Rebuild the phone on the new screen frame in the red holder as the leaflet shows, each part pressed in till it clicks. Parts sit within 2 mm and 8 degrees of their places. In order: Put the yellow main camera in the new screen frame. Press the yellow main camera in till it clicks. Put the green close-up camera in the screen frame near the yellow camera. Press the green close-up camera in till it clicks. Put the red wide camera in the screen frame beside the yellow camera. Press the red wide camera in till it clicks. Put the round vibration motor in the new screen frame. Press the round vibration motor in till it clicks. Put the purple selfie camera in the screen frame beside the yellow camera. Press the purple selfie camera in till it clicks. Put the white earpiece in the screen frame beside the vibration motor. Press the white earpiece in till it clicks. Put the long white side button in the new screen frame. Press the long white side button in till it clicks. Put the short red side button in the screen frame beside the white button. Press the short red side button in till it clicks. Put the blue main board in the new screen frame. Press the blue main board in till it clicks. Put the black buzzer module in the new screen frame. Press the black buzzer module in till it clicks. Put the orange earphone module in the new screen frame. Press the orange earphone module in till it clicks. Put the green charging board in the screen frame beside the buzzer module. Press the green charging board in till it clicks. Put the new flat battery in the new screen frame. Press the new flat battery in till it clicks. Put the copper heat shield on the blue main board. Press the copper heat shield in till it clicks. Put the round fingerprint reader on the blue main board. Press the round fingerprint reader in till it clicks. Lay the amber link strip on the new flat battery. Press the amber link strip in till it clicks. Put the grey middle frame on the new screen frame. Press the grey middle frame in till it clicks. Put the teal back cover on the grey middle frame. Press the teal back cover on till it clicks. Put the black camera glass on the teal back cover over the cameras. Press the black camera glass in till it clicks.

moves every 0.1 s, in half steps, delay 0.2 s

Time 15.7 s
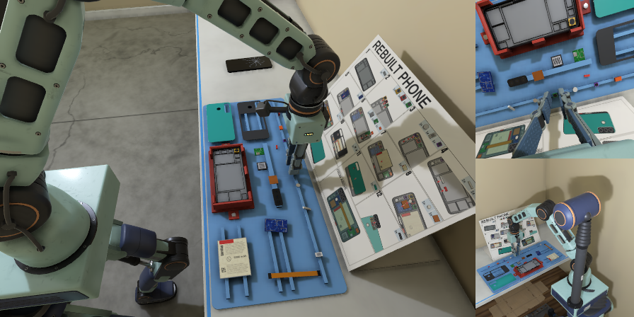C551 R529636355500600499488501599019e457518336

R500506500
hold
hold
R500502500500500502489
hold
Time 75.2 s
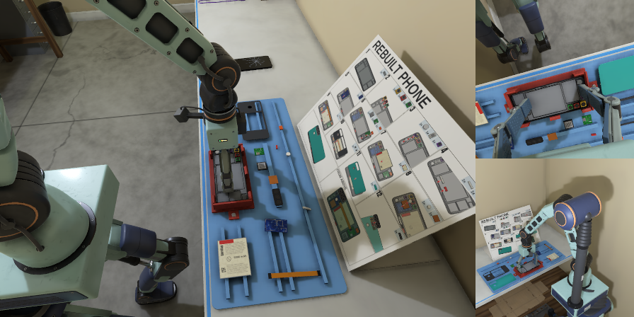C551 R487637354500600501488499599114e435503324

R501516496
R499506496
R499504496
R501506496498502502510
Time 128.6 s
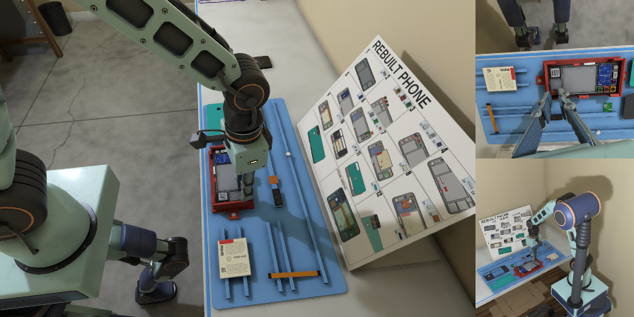C551 R498632335500600499468501595019e435502318

R488500526500500500540
R486500526500500500540
R486500526502500500540
R488500526502500500530
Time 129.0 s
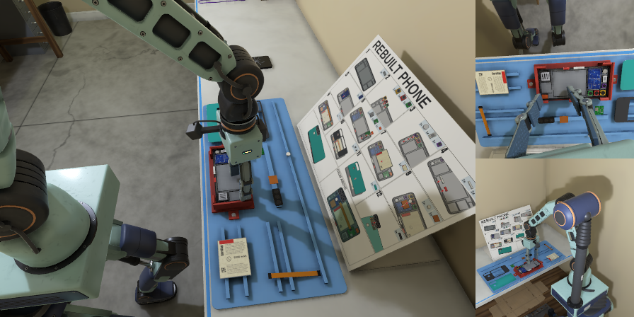C551 R495632341500600499468501595068e435502319

R486500526
R489502524
R493508513500500502500
R497514505
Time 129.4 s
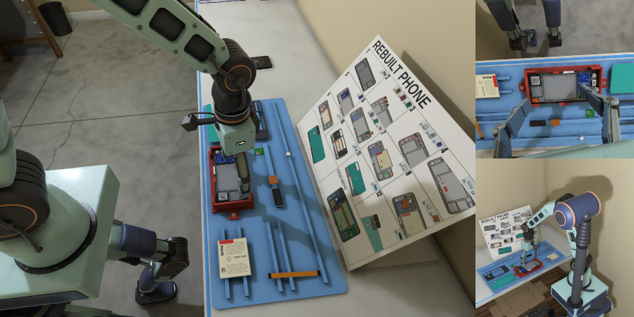C551 R492632347500600499468501595112e434502321

R500516500
R500516500
R500514500
R500512500
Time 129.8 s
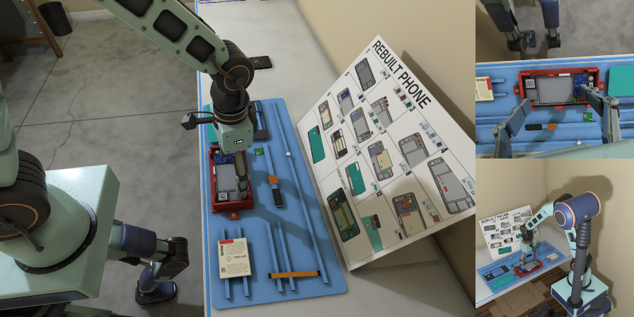C551 R492634348499600499468501595112e435503322

R500512500
R500516500
R500520500
R500524500
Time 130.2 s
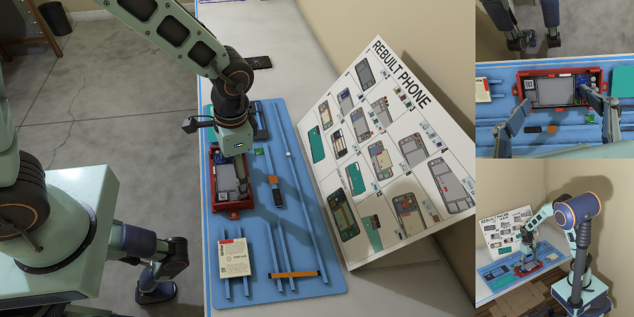C551 R492636348499600499468501595113e437503323

R500528500
R500530502
R500530502500500502506
R500528502
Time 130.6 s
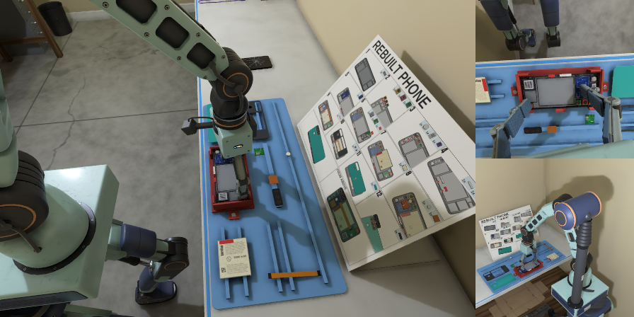C551 R492636348500600499468500595115e437504323

R500518500
R500508502
R500506502
hold
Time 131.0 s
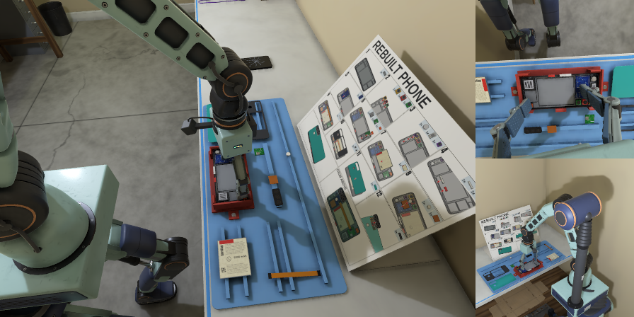C551 R492636348500600499468500595113e437504323

R500508500502500500510
hold
hold
R500504500500500502492
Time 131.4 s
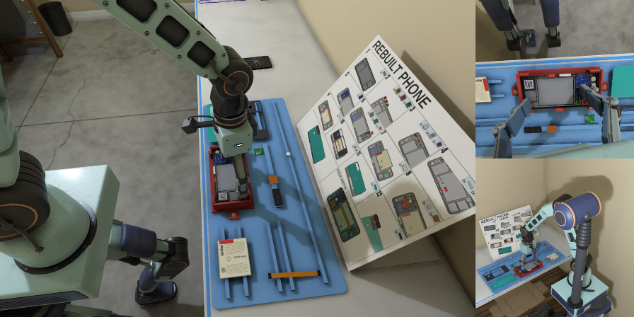C551 R492636348500600499468501595113e436503323

hold
hold
R498504500
hold
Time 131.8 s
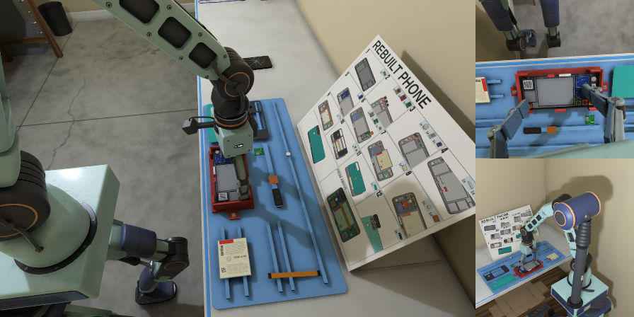C551 R492636348499600499468501595118e437504323

hold
R499492504502500502460
R502478509501502504460
R518468530498508508460
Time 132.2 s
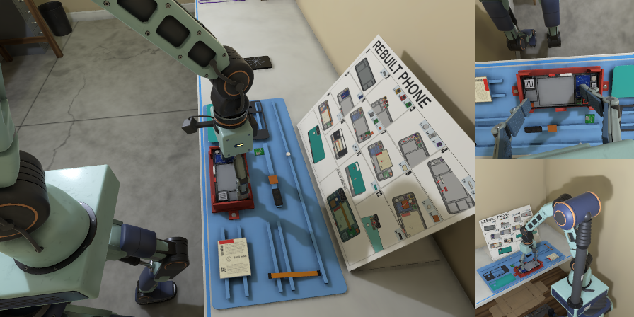C551 R492636348499600498468501595112e436503323

R536470552498514512460
R545484569497516516460
R548498571496518518466
R546514571496518518500
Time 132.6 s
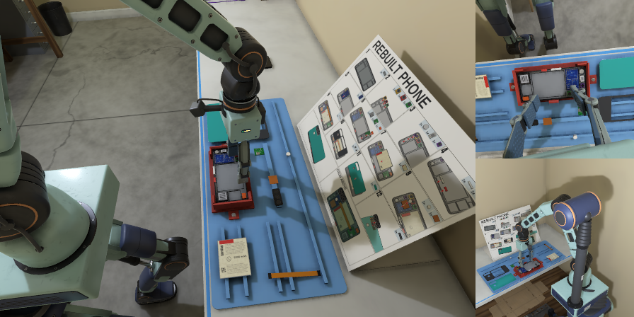C551 R497630356492600498475500597060e443507328

R540524562497516514500
R528528543498510508500
R515524524502504502500
R506514509502502500500
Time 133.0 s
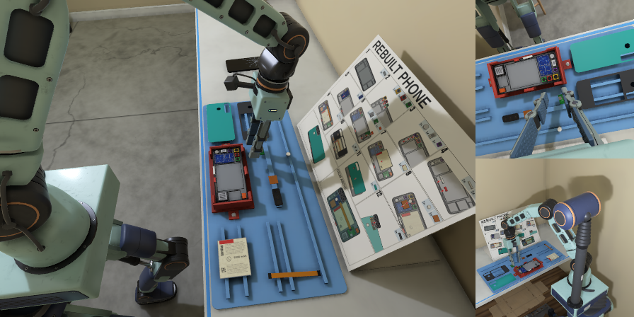C551 R506632369481598496486501599033e454516336

hold
hold
hold
R500502500
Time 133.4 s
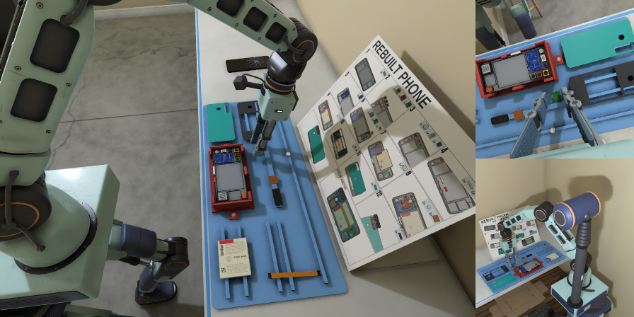C551 R508636372479598497488501599034e458520338

R500506500500500498500
R500510500
R500512500
R500512500
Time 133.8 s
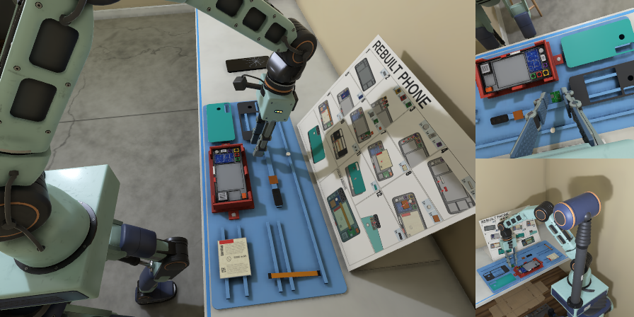C551 R508636372480598497488501599034e457520338

R500508500
R500504500
hold
hold
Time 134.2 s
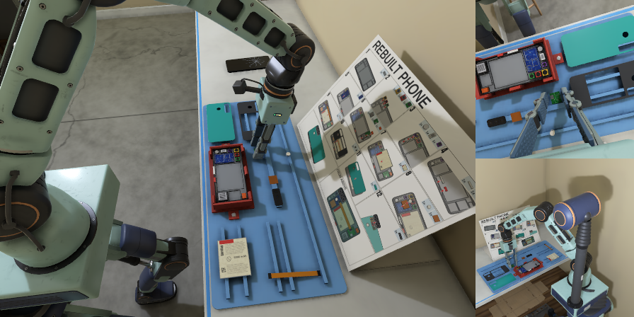C551 R508638372480598497488501599033e458520339

R500502500500500500490
R500502500500500500490
R500502500500500500489
hold
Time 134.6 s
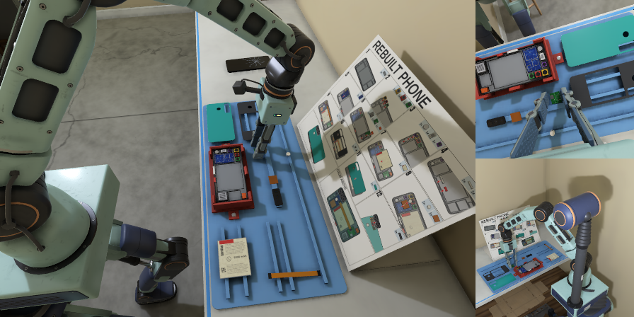C551 R508639372480598497488501599027e458520339

hold
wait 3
R497480495498500500500
R493460484
R483450456496500499500
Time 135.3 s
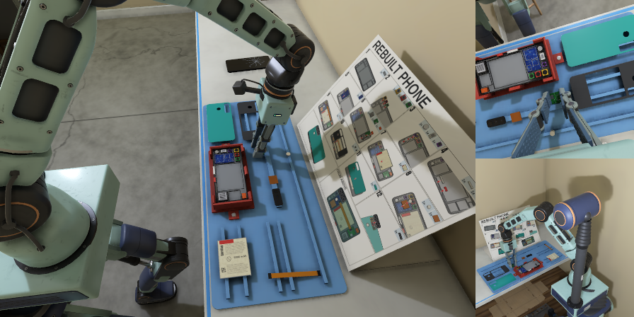C551 R508639372480598497488501599023e458520339

R469454424494500501500
R460468406492500500500
R460482400490500500500
R458498397490500500500
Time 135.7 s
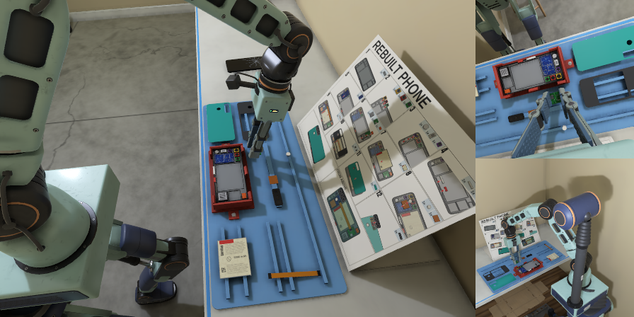C551 R504629363480598494488504599023e451513333

R461508404492500500500
R468516426
R481518453496500501500
R490514478
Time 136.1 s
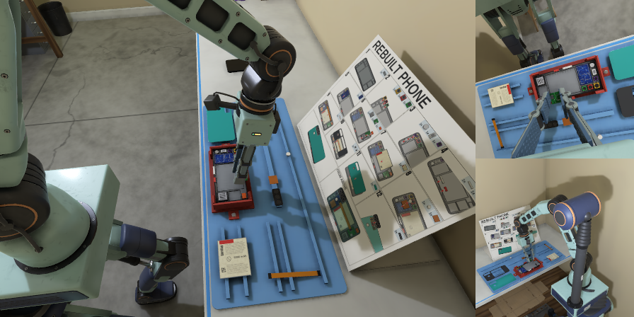C551 R494628339481597488488510599023e442506324

hold
hold
hold
hold
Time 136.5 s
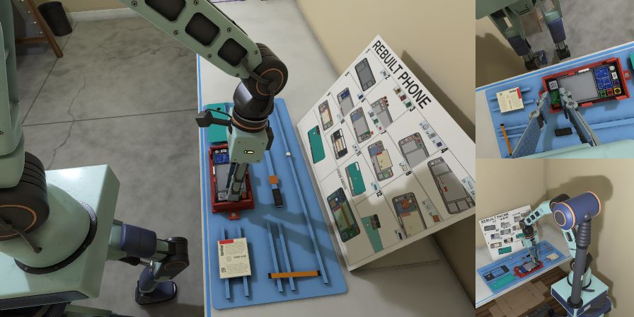C551 R492631335481597487488511599023e442506323

R498502502500500498500
R498506502
hold
R502504500
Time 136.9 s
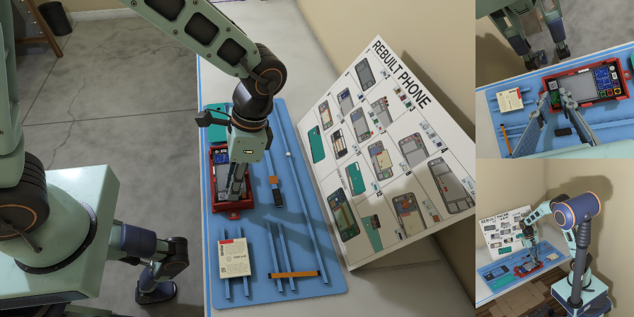C551 R492631335481597487488511599023e441506323

R500504500
R500504500
hold
hold
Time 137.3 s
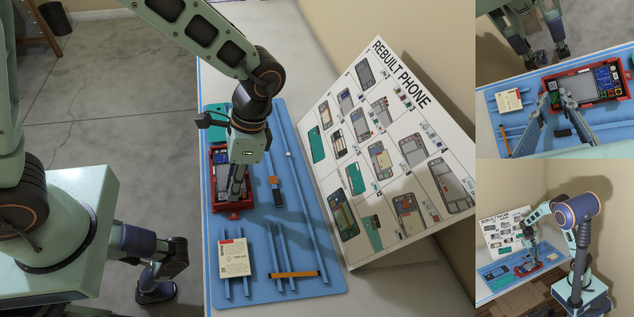C551 R492632335481597487488511599023e442506324

hold
R500500500500500500505
hold
hold
hold
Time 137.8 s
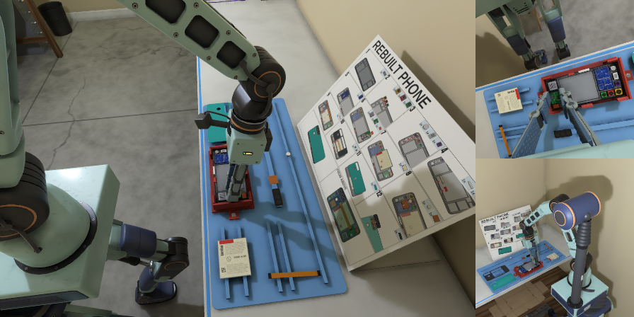C551 R492632335481597487488511599025e442506324

R500498500502500498500
R500494498506498493500
R502494498509498486500
R505498497513500478500
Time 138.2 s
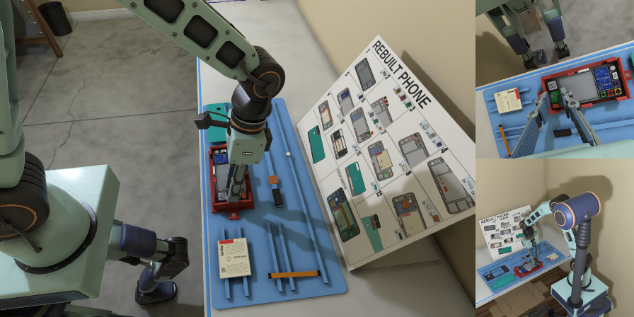C551 R492632335484598488488510599028e440505322

R505500497515500479500
R503500496512498484500
R502500500508498489500
R502500500503500495500
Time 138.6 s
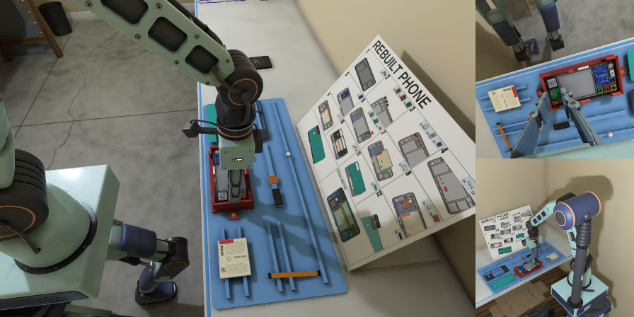C551 R492631335497600497488503599028e434502318

hold
R500500500
hold
R500502502500502500472
R499502506500506500500
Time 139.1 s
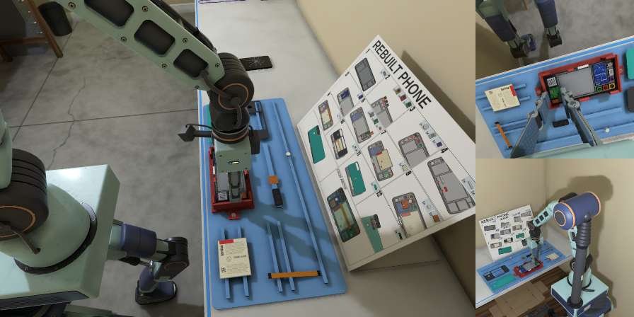C551 R493631335500600499488501599028e431501317

R498502510500508500500
R500504510500510500500
R500506508500508500500
R501510504
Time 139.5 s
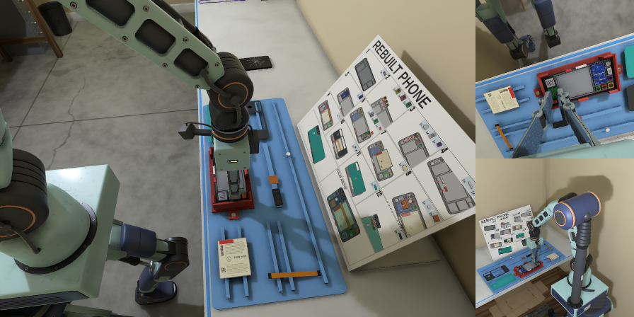C551 R492632336500600499492501600008e432501317

R500512502
R500510500
R500506498
hold
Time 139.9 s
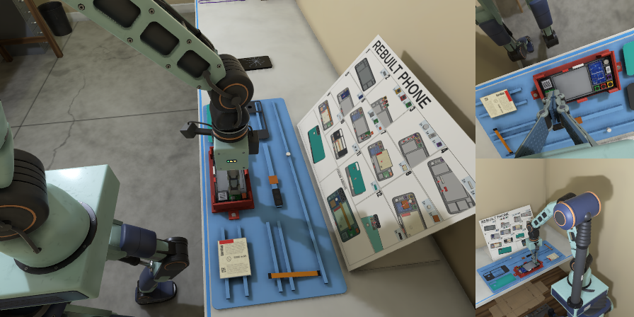C551 R493634337500600499495501600000e433502318

R500504500500496500500
R498504500500488502500
R498504500500486502500
hold
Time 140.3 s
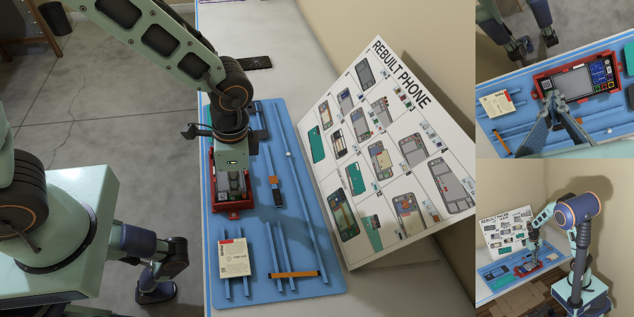C551 R493634337500600499494501600000e433502318

hold
R498508500
R498512500
R498518500
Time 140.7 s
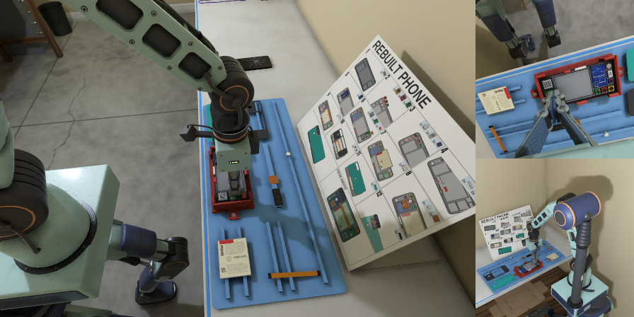C551 R492634337500600499488501599000e434502318

R498524500
R498530500
R500534500
R500538500
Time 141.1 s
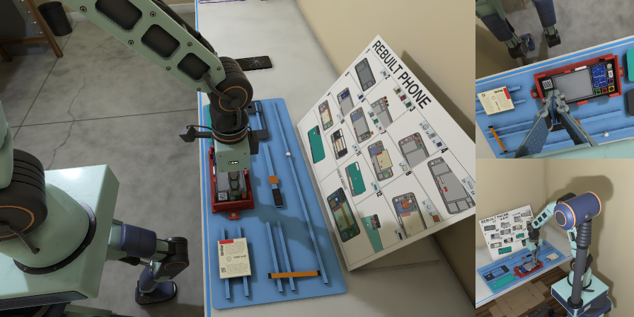C551 R492634337500600499488501599000e434502318

R500540500
hold
R498532500
R498518500
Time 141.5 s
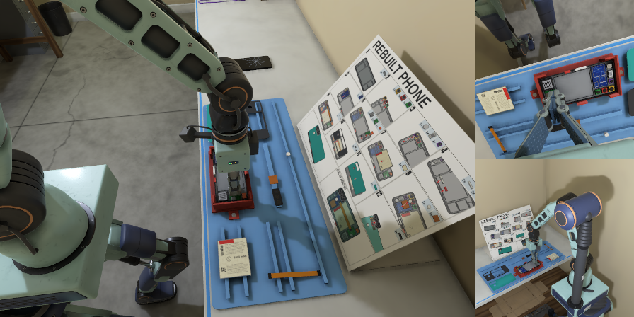C551 R492634337500600499488501599000e434502319

R498512500
R500510500
hold
hold
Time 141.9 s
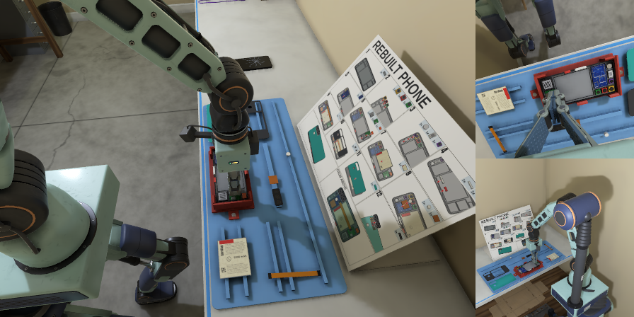C551 R492634337500600499488501599000e434502318

R500496490500500500540
R501484476500500500540
R501478445500500500540
R503482419500500500540
R504492401500500500540
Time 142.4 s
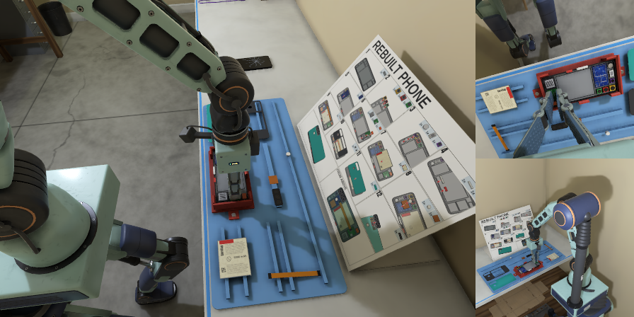C551 R493633335500600499488501599017e432501317

R504500401500500500540
R504510401500500500531
R503516409
R504520433
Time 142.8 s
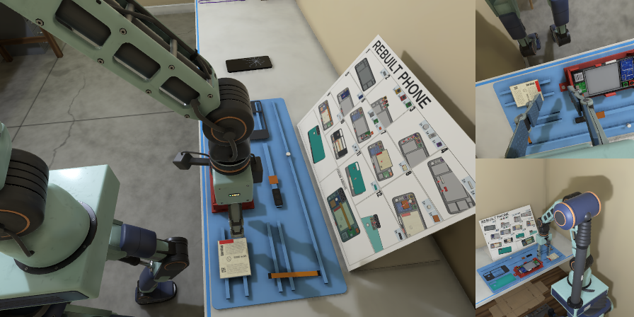C551 R493630315500600500488500599070e429500311

R502520460
R502514482
hold
R500500500
